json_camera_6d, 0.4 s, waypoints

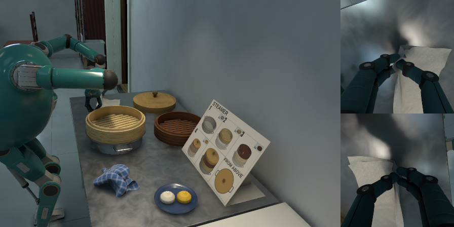R -450 -18 1662, -5 91 42, -100 -3 -5, 0, tips 0 -6 146, 12 7 146, -12 6 147. L -469 -136 1919, -6 90 42, 100 3 7, 0, tips 0 7 145, 12 -3 146, -12 -2 146. Base. Camera 764, 6 -91 -42
{"right": {"position": [-0.450, -0.018, 1.662], "rotation": [0.037, 0.422, -0.906, -0.998, -0.028, -0.054], "gripper": 0.000, "thumb": [0.000, -0.006, 0.146], "index": [0.012, 0.007, 0.146], "middle": [-0.012, 0.006, 0.147]}, "left": {"position": [-0.469, -0.136, 1.919], "rotation": [-0.050, -0.425, 0.904, 0.997, 0.030, 0.069], "gripper": 0.000, "thumb": [0.000, 0.007, 0.145], "index": [0.012, -0.003, 0.146], "middle": [-0.012, -0.002, 0.146]}, "base": [0.000, 0.000, 0.000]}

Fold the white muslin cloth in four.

{"right": {"position": [-0.497, 0.008, 1.671], "rotation": [0.038, 0.422, -0.906, -0.998, -0.031, -0.056], "gripper": 0.000, "thumb": [0.000, 0.022, 0.128], "index": [0.012, -0.014, 0.136], "middle": [-0.012, -0.016, 0.135]}, "left": {"position": [-0.517, -0.110, 1.928], "rotation": [-0.052, -0.422, 0.905, 0.997, 0.032, 0.072], "gripper": 0.000, "thumb": [0.000, -0.020, 0.128], "index": [0.012, 0.017, 0.134], "middle": [-0.012, 0.019, 0.134]}, "base": [0.000, 0.000, 0.000]}
